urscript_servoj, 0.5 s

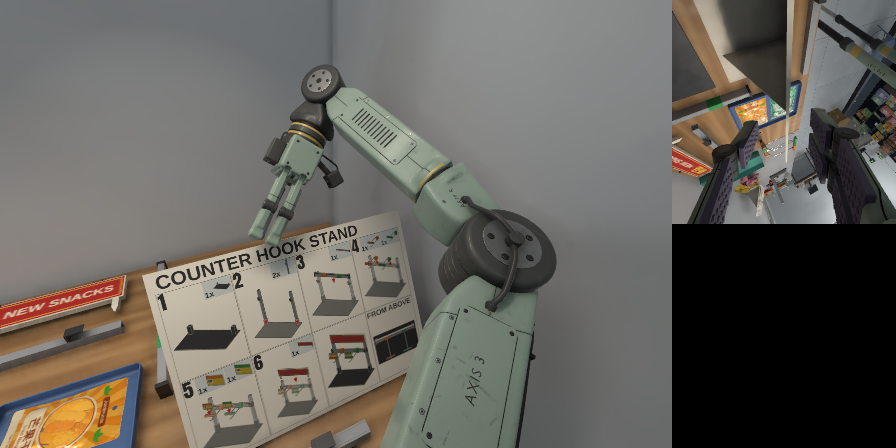R joints 46 106 -73 73 150 -115 -46, 664 45 1083, -52 48 -71, -85 -27 45, 50. Torso joints 599. Base. Head -8 32. Camera 245 -12 1350, 84 -11 -53, -13 -99 0
servoj([0.7954, 1.8529, -1.2812, 1.2799, 2.6226, -2.0050, -0.8057])
rq_move(149)
set_torso([0.599])
set_base([0.000, 0.000, 0.0000])
set_head([-0.1350, 0.5616])

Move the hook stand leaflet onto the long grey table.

servoj([0.8019, 1.8319, -1.2919, 1.3375, 2.6440, -1.9829, -0.7666])
